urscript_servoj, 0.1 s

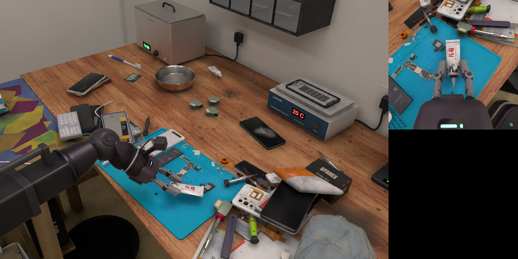R joints -11 69 63 -49 -62 -112, 767 4 45, 59 -57 -57, -70 -72 -1, 26. Torso joints 417. Camera 420 -499 661, 50 63 -59, 79 -62 1
servoj([-0.1885, 0.069, 0.063, -0.8613, -1.0772, -1.9502])
rq_move(162)
set_torso([0.417])

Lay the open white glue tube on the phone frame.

rq_move(182)
set_torso([0.445])
